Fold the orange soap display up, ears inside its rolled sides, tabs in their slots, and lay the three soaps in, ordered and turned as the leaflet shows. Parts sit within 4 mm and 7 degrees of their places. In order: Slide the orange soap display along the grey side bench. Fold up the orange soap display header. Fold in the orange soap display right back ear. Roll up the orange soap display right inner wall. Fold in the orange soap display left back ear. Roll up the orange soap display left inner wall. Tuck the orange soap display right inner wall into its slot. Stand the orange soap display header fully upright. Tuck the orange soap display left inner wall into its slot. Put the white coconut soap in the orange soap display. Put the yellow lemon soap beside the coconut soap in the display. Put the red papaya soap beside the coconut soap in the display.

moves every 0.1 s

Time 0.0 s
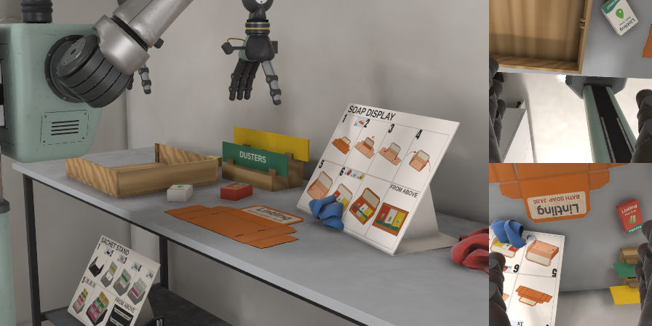C511 R507542672500600500441500581126t500425645i523574647m500574647r477574647e488461598 L424541726500600500559500419126t500576645i523426647m500426647r477426647e348462731

R499499499 L500499499
R490508503501500499500 L499503500500490500500
R475522511503500498500 L499509501500476500500
R465531516504500498500 L498513502500467500500
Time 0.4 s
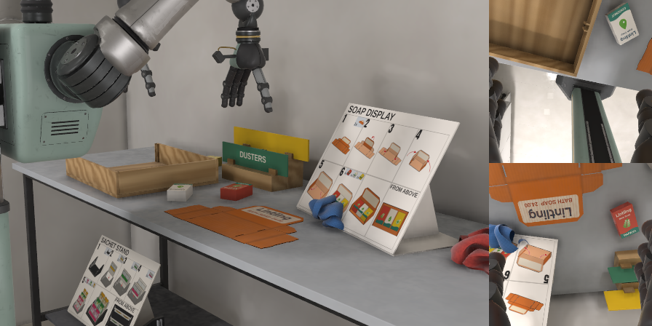C511 R502547674501600502441499580126t500425645i523574647m500574647r477574647e489463598 L424543726500600500572500431126t500576645i523426647m500426647r477426647e349463733

R462533518504500498500 L498514503500464500500
R462533518504500497500 L498514503501464500500e503507507
R463532517504500497500 L498514503501465500500e503506506
R462532516504500498500 L498514502500464500500e503508507
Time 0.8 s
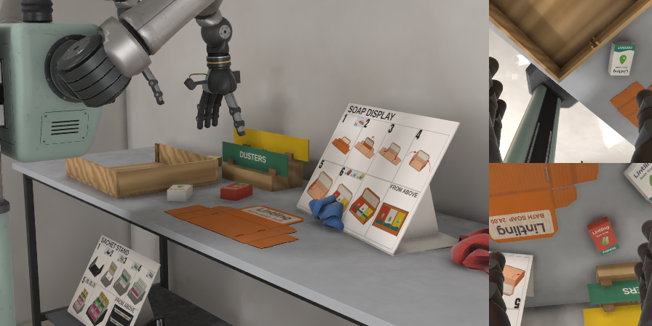C511 R484564684506599508441497581126t500425645i523574647m500574647r477574647e492469606 L423550728500600500599500485126t500576645i523426647m500426647r477426647e349467736

R463532516504500498500 L498514502500464500500e503509507
R462533517504500497500e493514530 L498514502500463500500e503510507
R463532517504500497500e490514532 L499513503500464500500e503509507
R463532517504500498500e489516533 L498514503500465500500e503509507
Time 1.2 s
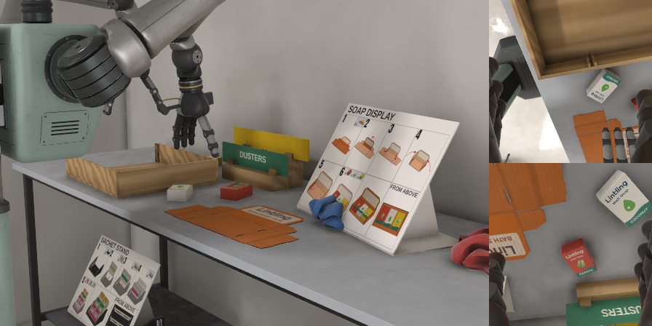C511 R468578692510599513441496581126t500425645i523574647m500574647r477574647e489475619 L423557730500600500592500540126t500576645i523426647m500426647r477426647e349471739

R464532517504500498500 L498514502500465500500
R474523511503499498500 L499513502501464500500
R488509504 L499513502501464500500
L499509500500474500500
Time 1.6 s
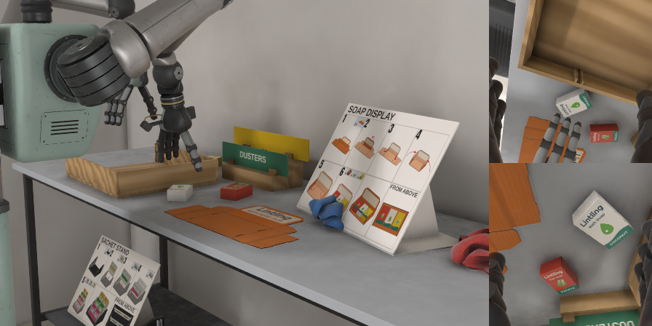C511 R459587697513598516440495580126t500425645i523574647m500574647r477574647e484481629 L422563732500600500563500578126t500576645i523426647m500426647r477426647e350475743

R500499497501500501500 L500503499500489500500
R500499498
hold
hold
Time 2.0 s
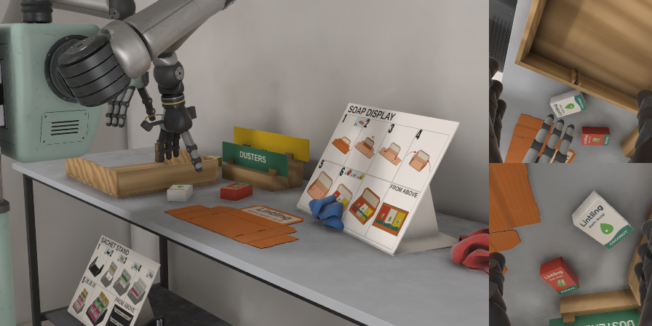C511 R459586697512598517440493580126t500425645i523574647m500574647r477574647e485481629 L422564732500600500555500583126t500576645i523426647m500426647r477426647e350476743

hold
R500499498
R500499497 L500498497
hold
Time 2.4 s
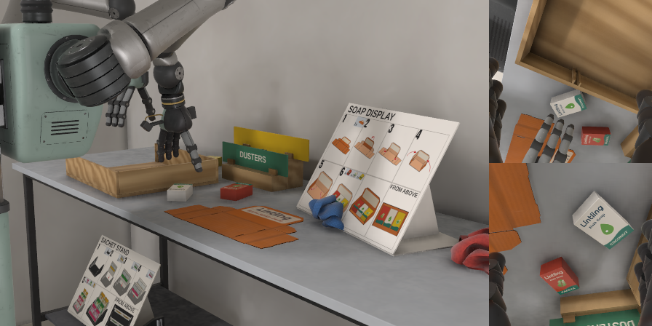C511 R459586696512598517440494580126t500425645i523574647m500574647r477574647e485481628 L422564732500600500555500583126t500576645i523426647m500426647r477426647e350476743

hold
L499499498
hold
B500499500
B498493501
B496481502
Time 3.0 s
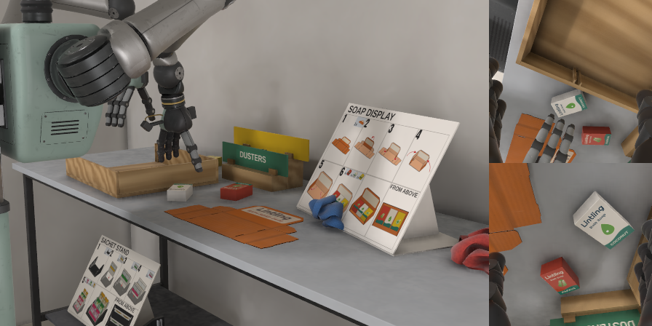C511 R459586696512598516440494580126t500425645i523574647m500574647r477574647e485481627 L422564731500600500555500583126t500576645i523426647m500426647r477426647e350476742

R501498496 B494469502
B492458503
B490449504
B488442505
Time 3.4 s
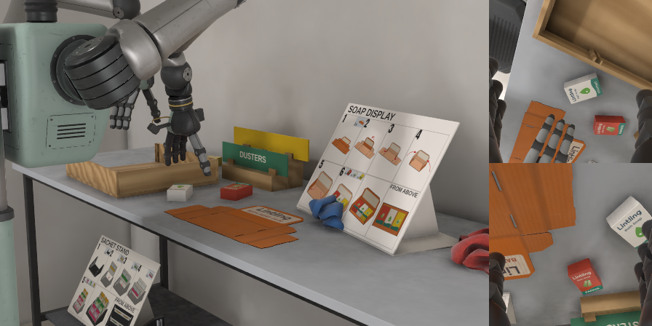C511 R466586680512598517440494579126t500425645i523574647m500574647r477574647e493480612 L429563715500600500555500584126t500576645i523426647m500426647r477426647e357476726

B488439505
B488437505
B488439505
B489445505
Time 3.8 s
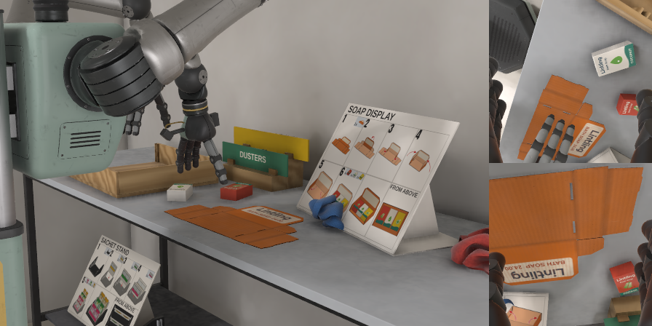C511 R476586659511598517438494579126t500425645i523574647m500574647r477574647e505481589 L438563694500600500553500585126t500576645i523426647m500426647r477426647e367476701

B490453504
B492462503
B494472502
B497484502
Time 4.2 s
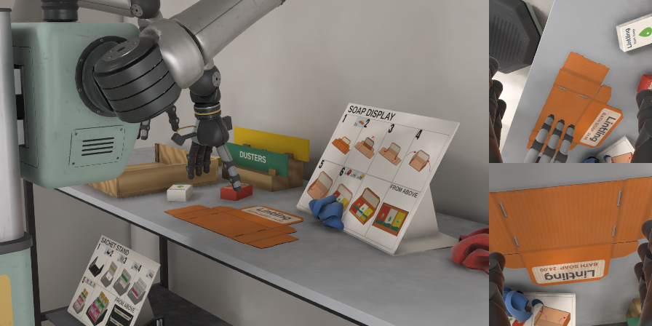C511 R484586641511598517437493578126t500425645i523574647m500574647r477574647e512481575 L446563675500600500552500585126t500576645i523426647m500426647r477426647e373476684

hold
hold
hold
L499499499
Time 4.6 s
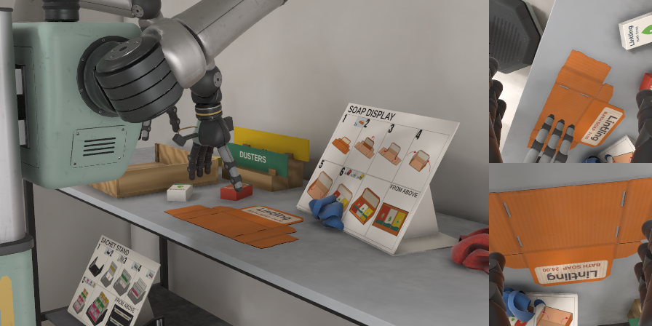C511 R484586641511598517437494578126t500425645i523574647m500574647r477574647e513481574 L446564675500600500552500585126t500576645i523426647m500426647r477426647e374476683

hold
hold
hold
hold
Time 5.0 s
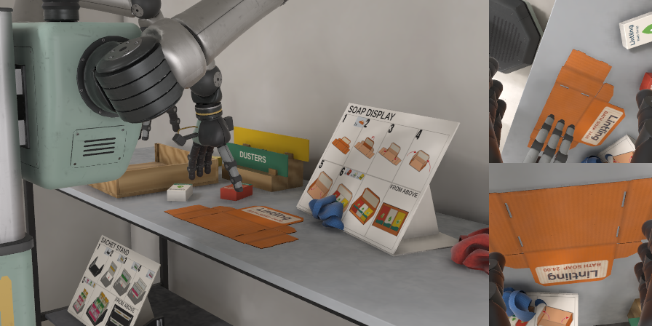C511 R485586640511598517437493578126t500425645i523574647m500574647r477574647e513481573 L446563674500600500552500585126t500576645i523426647m500426647r477426647e374476683

hold
R500517500504501495500
R500535502508501490500
R500542503509501489500
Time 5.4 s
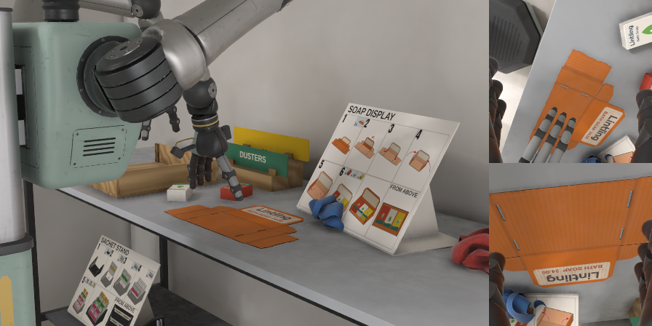C511 R485594641518596522438494578126t500425645i523574647m500574647r477574647e511484578 L446563674500600500552500585126t500576645i523426647m500426647r477426647e374476683

R500540503509502489500e483523526
R500533501507501492500
R501522501504500496500e497521512
R502515501e506521505
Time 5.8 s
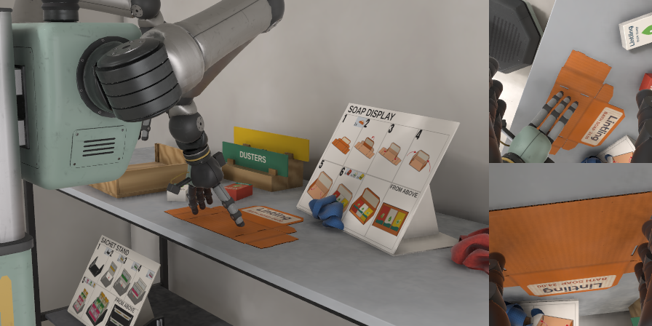C511 R485608643529591530438494578126t500425645i523574647m500574647r477574647e507494586 L446563674500600500552500585126t500576645i523426647m500426647r477426647e374476683

R503512500e506519503
R502507499e504511501
R500504497e501506501
R501504490
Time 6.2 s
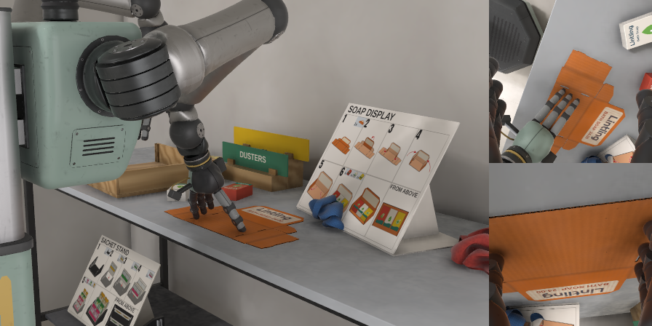C511 R486610644530590531438494578126t500424645i523575646m500574647r477574647e508498587 L446563674500600500552500585126t500576645i523426647m500426647r477426647e374476683

R502504482
R502503478i500498501
R502503477
R502503477i500496502
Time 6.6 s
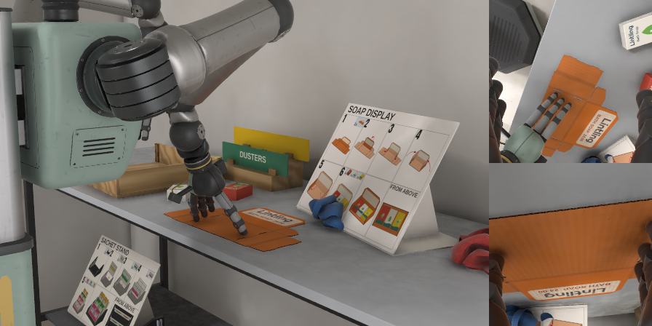C511 R487611636530590530438494578126t500424645i523576646m500574647r477574647e511497584 L446563674500600500552500585126t500576645i523426647m500426647r477426647e374476683

R502503477
R502503477t500501501i500495502
R502503477
R502503477i500495502
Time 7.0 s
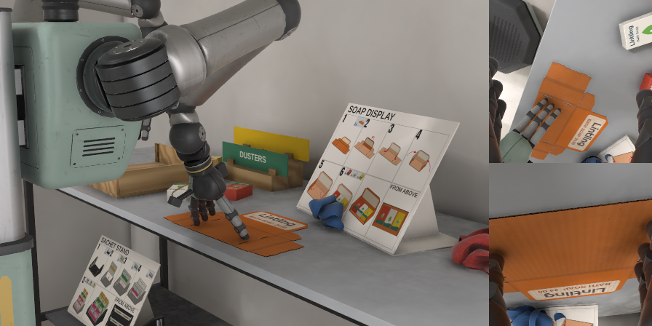C511 R488611628530590531438494578126t500424645i523576646m500574647r477574647e514496581 L446563674500600500552500585126t500576645i523426647m500426647r477426647e374476683

R502503476i500495502e505498494
R502503477i500494502
R502503478
R502503485t500502500
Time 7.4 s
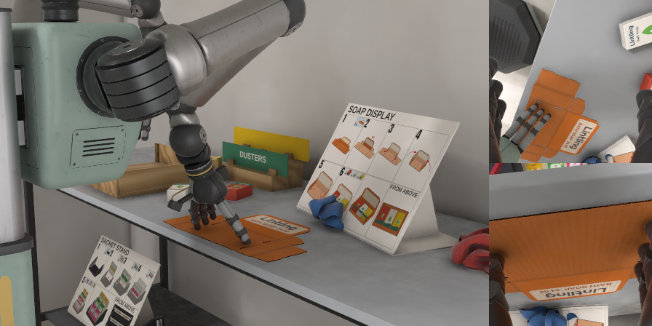C511 R489611620530590531438494578126t500424645i523575646m500574647r477574647e516494578 L446563674500600500552500585126t500576645i523426647m500426647r477426647e374476683

Ri500494502
R500503496i500494502
hold
R500501497 L502500496500498500500
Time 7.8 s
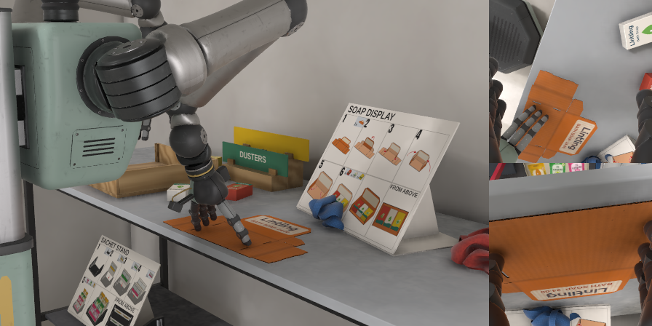C511 R489611618530590531438494578126t500424645i523575646m500574647r477574647e517494578 L446563674500600500552500585126t500576645i523426647m500426647r477426647e374476683

R500493497i500493502 L510504482500490499500
R502483497 L519509467500482498500
R511477499501500503500t500500501i500499500 L523511460499478498500
R522478501500499507500t500499500i500504499 L524511459499477497500e531495499
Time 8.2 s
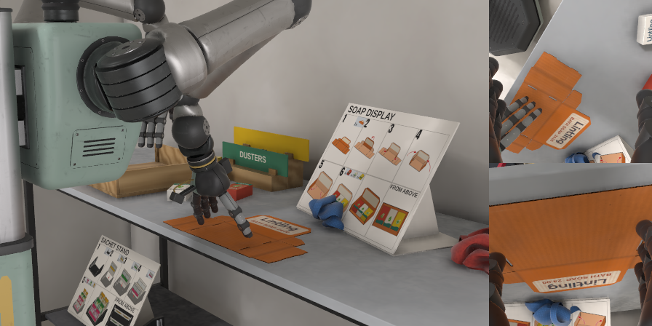C511 R491605618528591531438492578126t500425645i523569648m500574647r477574647e520490572 L453567663502600500532500595126t500576645i523426647m500426647r477426647e383476683

R536485503500498512500i500505499 L524512460499476497500e533495497
R546492505500497515500 L523512461499476497500e535497496
R551496505500497516500 L524512460498477497500e538499495
R550496505500497516500 L523511461498478496500e540499492
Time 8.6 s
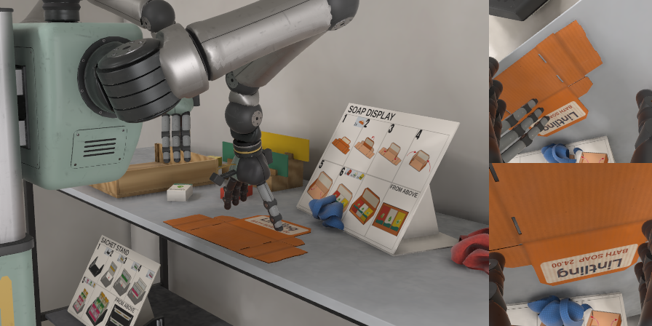C511 R509601620508595531438480576126t500424645i523574647m500574647r477574647e537492546 L464573646506600500497501600126t500576645i523426647m500426647r477426647e398473681

R551496505501497516500 L522512461499477496500e543500489
R551496505501497515500 L522512462499476497500e545502486
R549496505500497515500 L523511462498477497500e545503483
R546496505500497514500 L523511462499477496500e545504480
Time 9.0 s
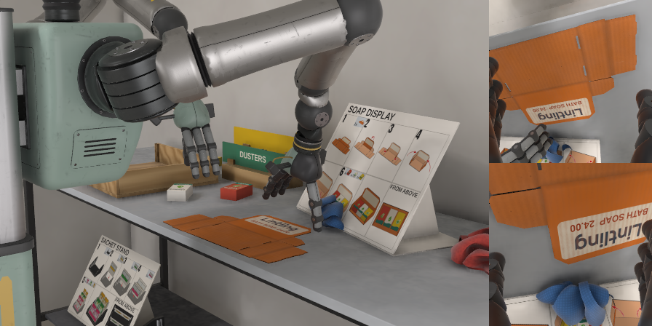C511 R531599623484594531441466573126t500425645i523574647m500574647r477574647e542498532 L475578629511599501462503593126t500576645i523426647m500426647r477426647e418473675

R529498503500498509500 L523512462499477497500e546506476
L521511464499478497500e542507475
R498498500500500500500 L512506477499486497500e525505485
L502502493
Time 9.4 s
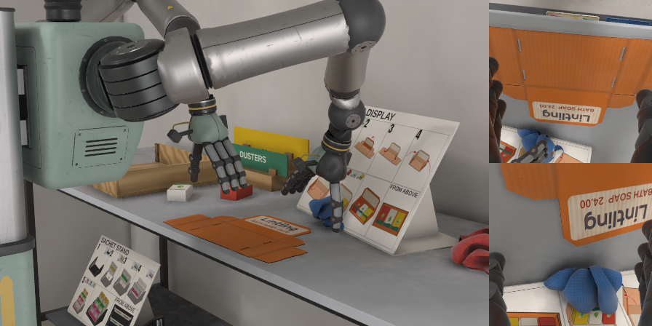C511 R539598624475592531443461572126t500425645i523574647m500574647r477574647e543500533 L484583615513599504438505578126t500576645i523426647m500426647r477426647e435475665

hold
hold
hold
hold
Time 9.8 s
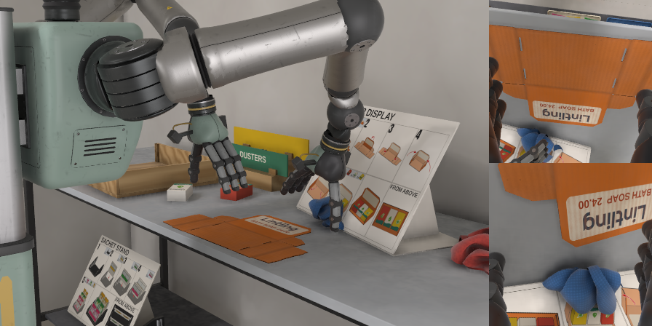C511 R538598624476592531443461572126t500425645i523574647m500574647r477574647e543500533 L484583615514599504437506577126t500576645i523426647m500426647r477426647e435475665

hold
R498500500 L498499501
hold
hold
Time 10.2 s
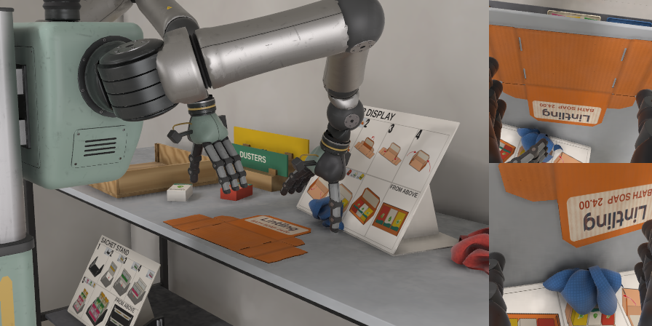C511 R538599624476592531443461572126t500425645i523574647m500574647r477574647e543500533 L484583615514599504437506578126t500576645i523426647m500426647r477426647e435475665

hold
hold
Rt500506503i500497501m500497501r500497501
Rt500533510i500484506m500484506r500484506
R499499500t500567508i500462510m500462510r500462510
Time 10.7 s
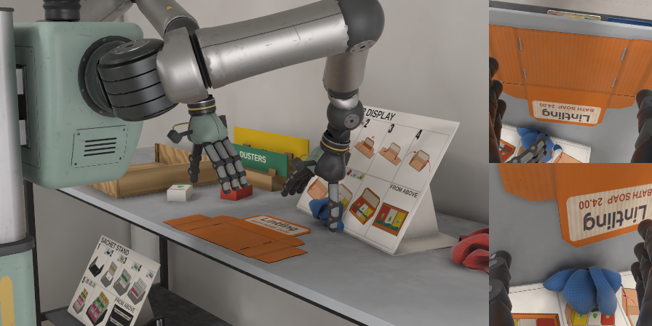C511 R538599624476592531443461572112t500437650i523567650m500567650r477567650e543500533 L484583615514599504437506578126t500576645i523426647m500426647r477426647e435475665

Rt500594493i500449509m500449509r500449509
Rt500594475i500452504m500452504r500452504
Rt500567473
Ri500484499m500484499r500484499
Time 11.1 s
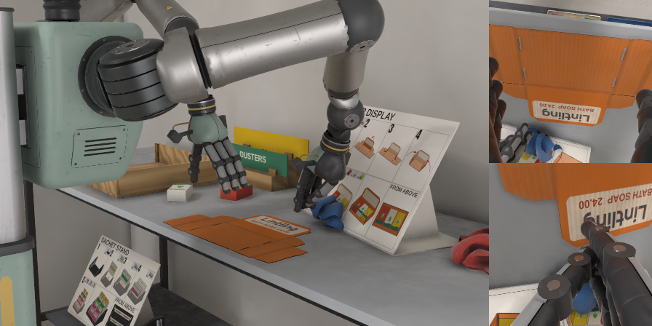C511 R538599624476592531443461572000t500520644i523517656m500530657r477517656e543500533 L484583615514599504437506578126t500576645i523426647m500426647r477426647e435475665

Rt500518489i500493499m500492499r500493499
Rt500508493i500487491m500477491r500492492
Rt500492501i500492475m500475475r500492476
Rt500480502i500495459m500476458r500498459
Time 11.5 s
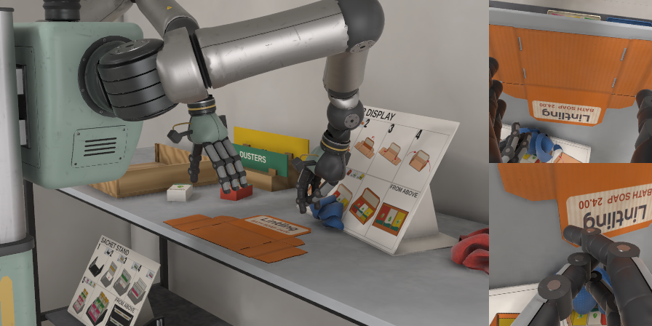C511 R538599624476592531443461572000t500520642i523501642m500528650r477503642e543500533 L484583615514599504437506578126t500576645i523426647m500426647r477426647e435475665

Rt500480501i500507460m500484456r500505463
Rt500477505i500509478m500482464
Rt500489501m500491480r500504489
Rt500493501i500505497r500503495
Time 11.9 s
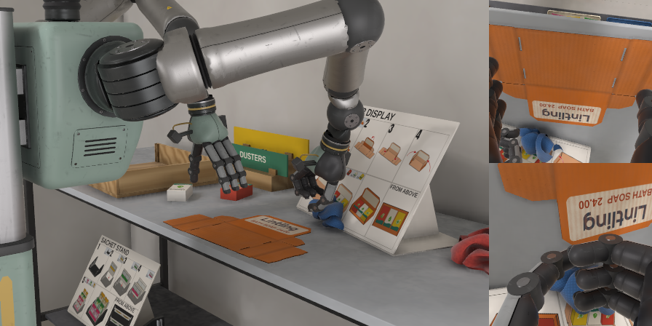C511 R538599624476592531443461572000t500501644i523508611m500512612r477509611e543500533 L484583615514599504437506578126t500576645i523426647m500426647r477426647e435475665

Rm500501497r500502497
R499506500t500498501 L500509499502500498500
R499518501m500499496 L501526499506499493500
R499526502t500500501m500499498 L501539498509499489500
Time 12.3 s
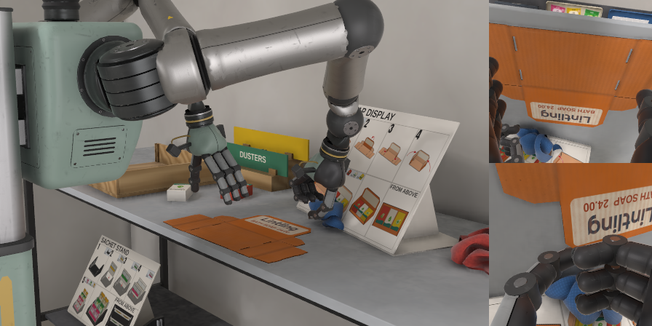C511 R538602624476592530443461572000t500499644i523511609m500513610r477511608e543502534 L484588615519598508437506577126t500576645i523426647m500426647r477426647e439478664

R499524502m500499499e503520507 L502541498510499488500e536520475
R499520501e503520504 L502538498509499489500e535521472
R499514500t500501500m500499499 L501533498507500490500e531524474
R498508499 L500526499505500493500
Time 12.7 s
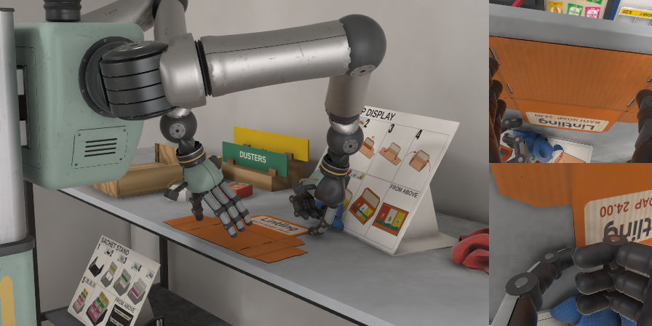C511 R538612625476592531443461572000t500500644i523511608m500512608r477511608e544509536 L486607614535591521437506578126t500576645i523426647m500426647r477426647e454487652

R498503500t500501500 L499519501
Rt500500501m500499500 L500514502
L501513503
Rt500498502 L500510502
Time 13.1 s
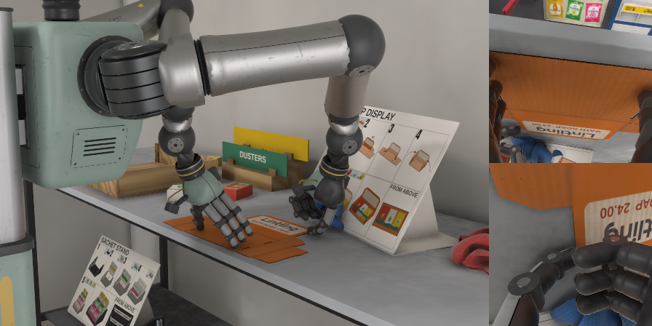C511 R538612625476592531443461572000t500502644i523511608m500511608r477511608e544510536 L487611615536591522437506577126t500577644i523424646m500426647r477426647e458493650

hold
Li500503501
Rt500497502 Lt500498501
Rt500496502
R498501502 L499511501500501499500i500504502
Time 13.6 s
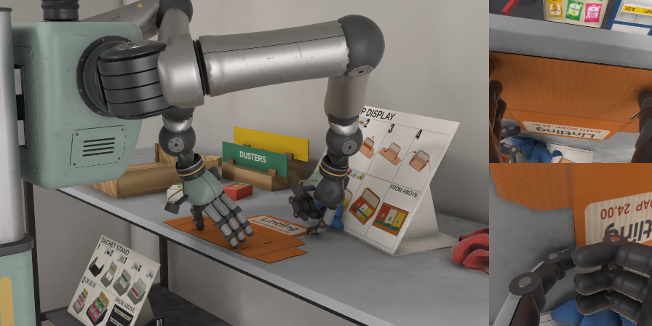C511 R538612625476592531443461572000t500502644i523511608m500511608r477511608e544510536 L487611615536591522437506577126t500577644i523424645m500426647r477426647e458493651

R496500505t500495503 L499515501500503499500
R494500507t500495503 L499516502500504500500t500497501
R493500508 L498516502t500495502i500504502
R493501508500499501500 Li500506503
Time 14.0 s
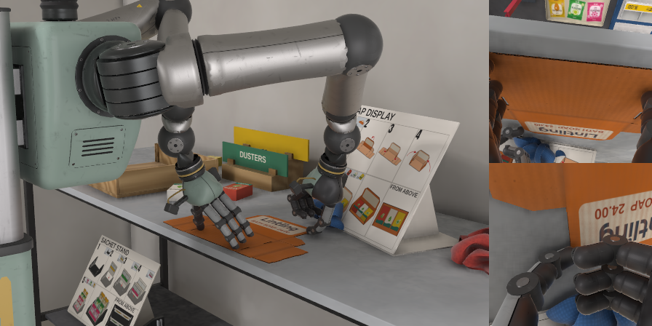C511 R537611626476592531443461572000t500498646i523511608m500511608r477511608e544510537 L487611615537590522439506579126t500580643i523423645m500426647r477426647e457493652

Lt500492503i500507503
Rt500501500 Lt500491504i500508504
Rt500503499 Li500509504
Rt500504499 Lt500490504
R495502505501500500500 Lt500489505i500510504
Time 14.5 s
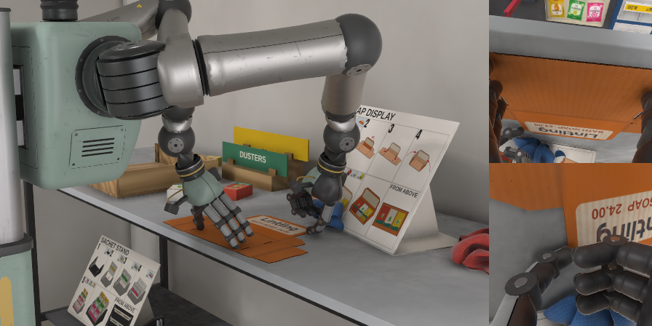C511 R537611626476592530443461572000t500496647i523511608m500511608r477511608e544509538 L487611615537590521439506579126t500580643i523423645m500426647r477426647e457493652

R495500505t500505498 Lt500488505i500511504
R495497505502499499500t500506498
R495496504502499498500t500508497 Lt500487505i500512505
R495494504503500498500t500509496 Lt500486505i500513505
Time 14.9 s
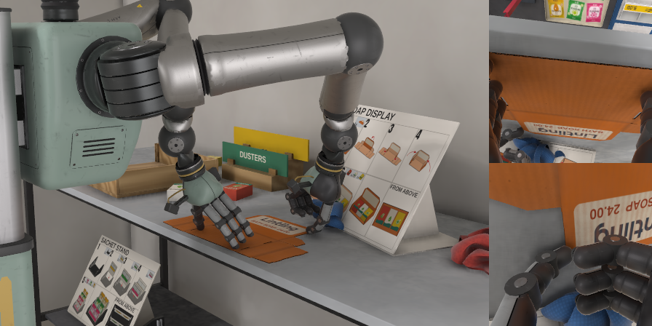C511 R537610626478592531441462571000t500494648i523511608m500511608r477511608e544509537 L487611615537591522439506579126t500579643i523422645m500426647r477426647e457493652

R495492504503500499500t500510496 Li500514505
R495491503503500499500t500511495 Lt500486506i500515506
R494491503503499498500t500512494 Lt500485506i500516506
R494492503502499498500t500513494 Lt500484506i500517506
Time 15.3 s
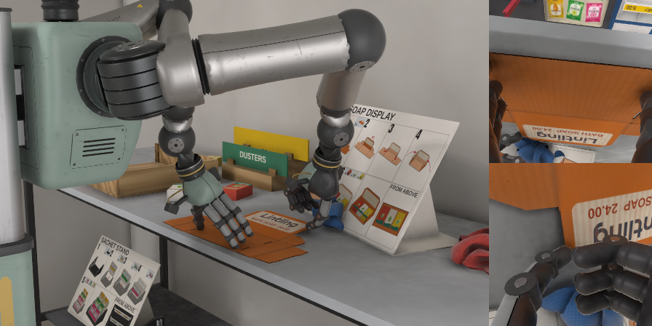C511 R536607626481592535440461570000t500494648i523511608m500511608r477511608e545507534 L487611615536591522438506579126t500579644i523422645m500426647r477426647e457493652

R494492504502500499500t500514493 Li500518506
R493492504503500499500t500515493 Lt500483506i500519506
R493491503503499498500t500516492 Lt500482506i500520506
R492491503503499498500t500517491
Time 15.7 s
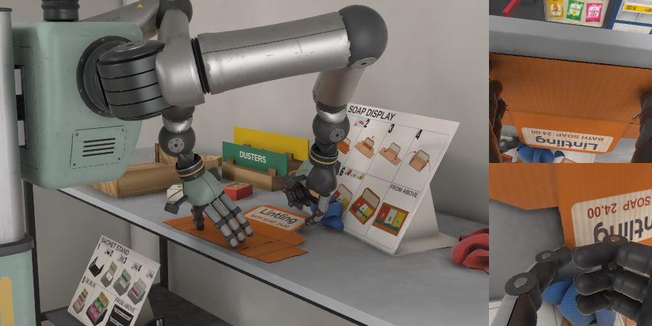C511 R536605625485592537439462569000t500494648i523511608m500511608r477511608e545506531 L487611615536591522438506579126t500579644i523422645m500426647r477426647e457493652

R491490503503499498500t500518491 Lt500481506i500521506
R490489502504499498500t500518490 Lt500480507i500522507
R489488501504499497500t500519489 Li500523507
R489488501504499497500t500519489 Lt500479507i500524507
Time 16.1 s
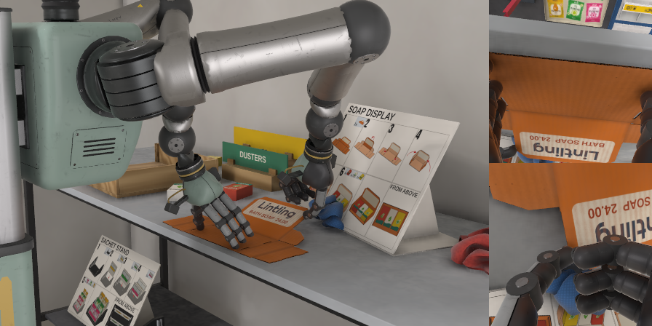C511 R535601624490591540437463568000t500497647i523511608m500511608r477511608e545504527 L487611615536591522438506578126t500579643i523422645m500426647r477426647e457493652

R488488501505499497500t500519489e499493491 Lt500478507
R488490502504500498500t500519489 Lt500477508i500525508
Rt500518488 Lt500476508i500526508
Rt500518488 Lt500475508
